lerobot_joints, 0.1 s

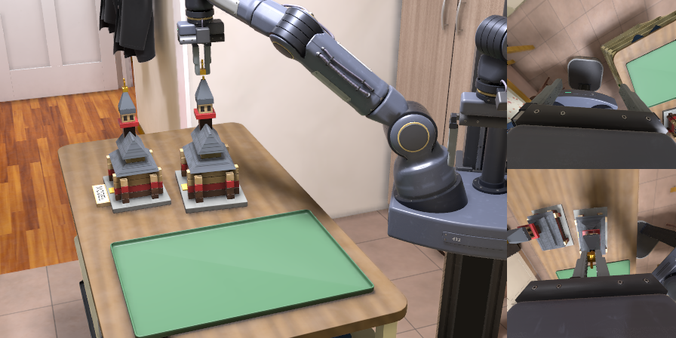R joints 78 31 -68 39 46 106 36, -43 -728 327, 0 0 -100, -45 89 0, 14. L joints -48 30 -1 80 -13 85 50, 373 -58 319, 0 0 -100, 0 -100 0, 110. Torso joints 578. Base. Camera 1584 -170 838, -88 -23 -42, -25 97 -1
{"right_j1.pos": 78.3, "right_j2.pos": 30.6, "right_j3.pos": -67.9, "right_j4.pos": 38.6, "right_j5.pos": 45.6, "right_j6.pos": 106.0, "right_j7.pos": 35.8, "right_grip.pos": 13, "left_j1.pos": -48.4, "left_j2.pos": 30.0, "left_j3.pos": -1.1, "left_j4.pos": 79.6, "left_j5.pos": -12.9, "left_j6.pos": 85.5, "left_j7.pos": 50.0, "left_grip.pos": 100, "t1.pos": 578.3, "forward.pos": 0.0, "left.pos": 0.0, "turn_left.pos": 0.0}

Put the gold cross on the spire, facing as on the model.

{"right_j1.pos": 77.2, "right_j2.pos": 30.3, "right_j3.pos": -68.2, "right_j4.pos": 40.2, "right_j5.pos": 45.0, "right_j6.pos": 105.1, "right_j7.pos": 35.4, "right_grip.pos": 0, "left_j1.pos": -48.4, "left_j2.pos": 30.0, "left_j3.pos": -1.1, "left_j4.pos": 79.6, "left_j5.pos": -12.9, "left_j6.pos": 85.5, "left_j7.pos": 50.0, "left_grip.pos": 100, "t1.pos": 578.3, "forward.pos": 0.0, "left.pos": 0.0, "turn_left.pos": 0.0}
